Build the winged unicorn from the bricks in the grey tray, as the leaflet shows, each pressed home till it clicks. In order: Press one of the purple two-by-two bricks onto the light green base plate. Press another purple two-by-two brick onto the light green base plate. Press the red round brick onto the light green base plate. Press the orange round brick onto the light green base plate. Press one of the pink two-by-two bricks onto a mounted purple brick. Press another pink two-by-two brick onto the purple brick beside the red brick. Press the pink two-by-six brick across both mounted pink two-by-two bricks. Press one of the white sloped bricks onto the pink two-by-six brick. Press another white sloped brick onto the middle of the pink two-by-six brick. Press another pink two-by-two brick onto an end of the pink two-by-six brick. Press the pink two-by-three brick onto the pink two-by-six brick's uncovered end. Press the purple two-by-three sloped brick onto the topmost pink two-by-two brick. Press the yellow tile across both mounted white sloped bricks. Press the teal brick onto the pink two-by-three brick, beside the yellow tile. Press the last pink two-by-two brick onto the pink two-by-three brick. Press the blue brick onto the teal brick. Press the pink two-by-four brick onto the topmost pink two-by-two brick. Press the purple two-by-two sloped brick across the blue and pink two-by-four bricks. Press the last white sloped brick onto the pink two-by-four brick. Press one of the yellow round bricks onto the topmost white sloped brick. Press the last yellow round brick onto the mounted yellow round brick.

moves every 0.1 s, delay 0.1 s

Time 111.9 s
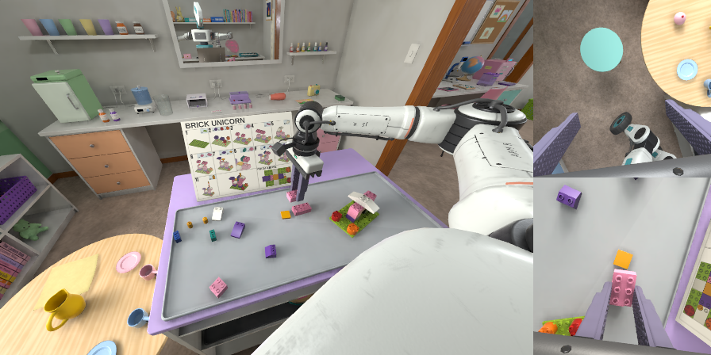C540 R528606358499600500463499593031e598535322 L368589193500600500493500600128e402551132 E463540

R562491490500490499500
R561492490500490499500
R559494490500490499500e529509456
R551496492499491499500e521511463
R540499494499493500500e514508471 Le499503502
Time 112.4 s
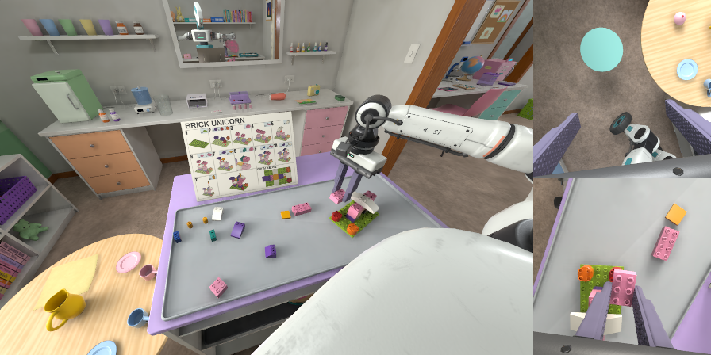C540 R561602352500600501446499584031e616540298 L368589193500600500493500600128e402551132 E463540

R525505496500496499500
R512509498500498499500
R503506500
R501502500
hold
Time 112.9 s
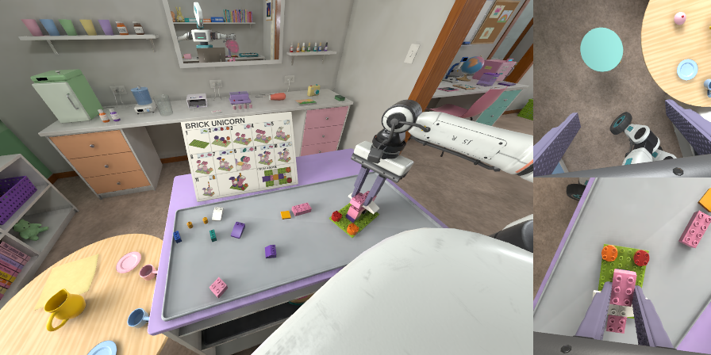C540 R570604351500600500441500581031e619541293 L368589193500600500493500600128e402552133 E463540

R500500500
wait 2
R500502500
R500504500
R500508500
R500511500
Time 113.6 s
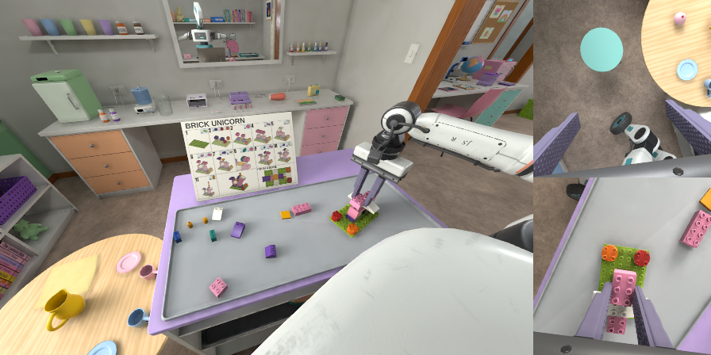C540 R570606351500600500441500581031e619541293 L368589193500600500493500600128e402552133 E463540

R501511501
R501508502
R501506501
R501506500
R501506500
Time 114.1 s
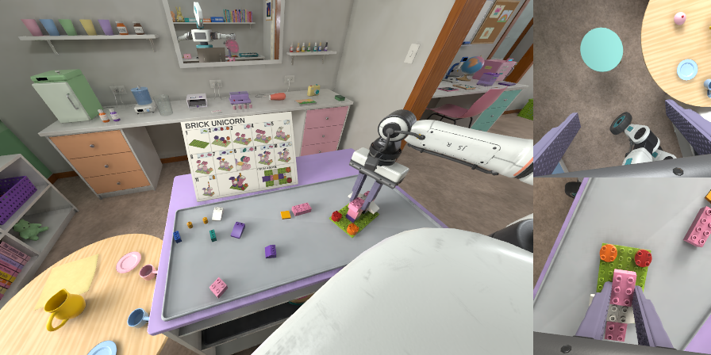C540 R571610351500600500441500581031e619540293 L368589193500600500493500600128e402552133 E463540

R501506500
R502508500
R502509500
R502507500
hold
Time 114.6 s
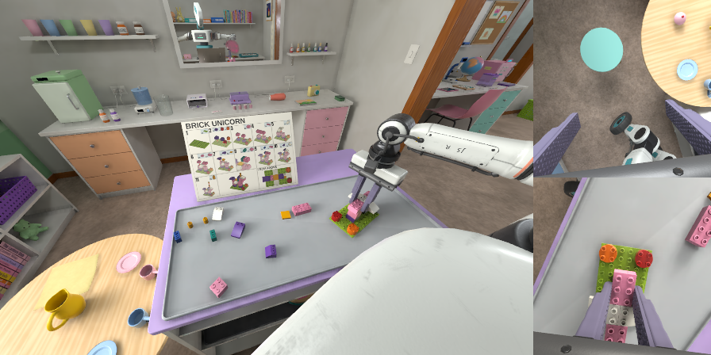C540 R571612351500600500441500581031e619540294 L368589193500600501493499600128e402552133 E463540

hold
R501504500
R500501500500500500510
hold
hold
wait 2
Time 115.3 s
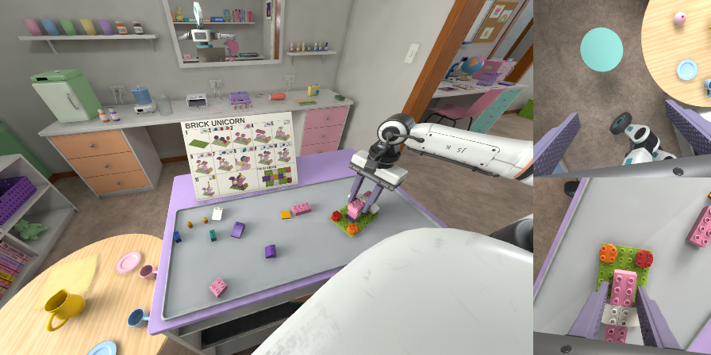C540 R571612351500600500441500581041e619540293 L368589193500600500493500600128e402552133 E463540

hold
R500490500
R499480500500500500505
R492475499500499500500e497503506
R483475498500497500500
R468482497500494500500
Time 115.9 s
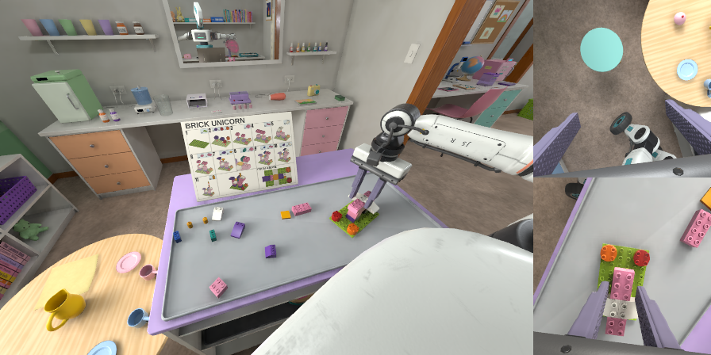C540 R569605351500600500441499581041e618540294 L368589193500600500493500600128e402552133 E463540

R454491496500491500500
R443500495499489499500
R437504494499488500500
R434507493500488500500
R434508494500488501500e459491542
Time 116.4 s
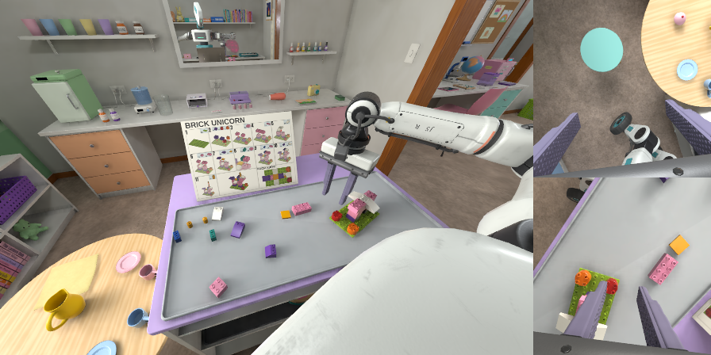C540 R540601348501600500426501568046e604536316 L368588193500600500493500600128e402552133 E463540

R435509494500487501500e454489540
R435510494500487501500
R435510494500488501500
R435511494500488501500
R435512495500488501500
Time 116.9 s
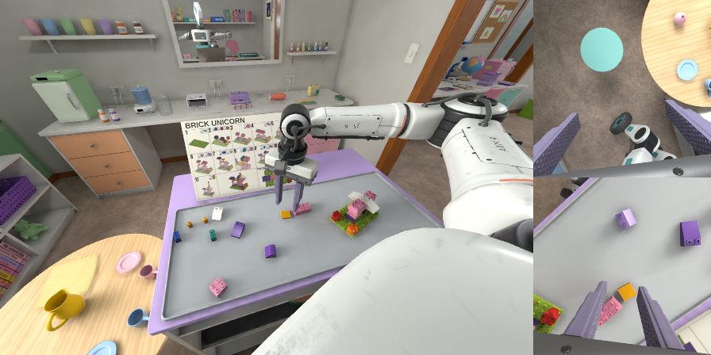C540 R505606345501600500413501548046e575532336 L368589193500600500493500600128e402552133 E463540

R436514495500488501500
R445517495501489501500
R456520497501491501500
R473519499500495501500
R487514500500498501500
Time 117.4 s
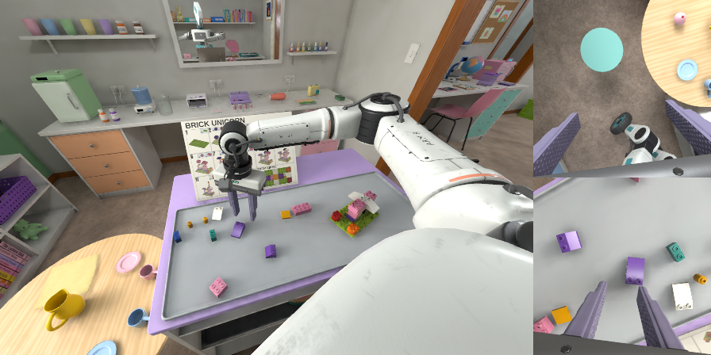C540 R475615342501600500405501530046e548536341 L368589193500600500493500600128e402552133 E463540

R495507501
hold
hold
hold
hold
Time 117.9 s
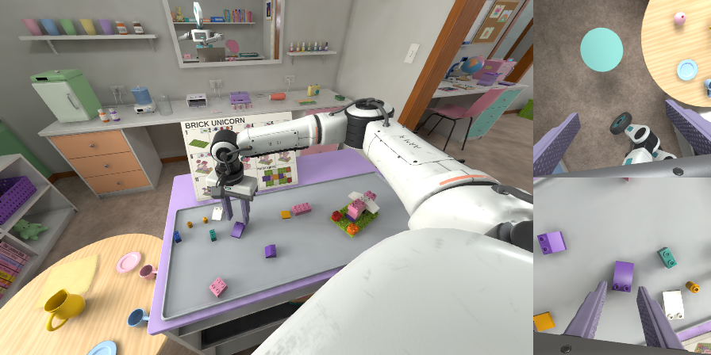C540 R473618342500600500405500530046e547537341 L368589193500600500493500600128e402552133 E463540

hold
R501500500
hold
hold
hold
R500507500e500500500
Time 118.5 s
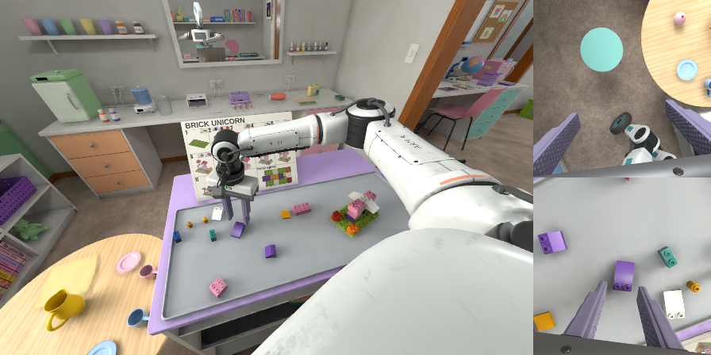C540 R474618342500600500405500530046e547537341 L368589193500600500493500600128e402552133 E463540

R500514500500499500500e498502500
R500518500
R500518500
R500514500
R500509500
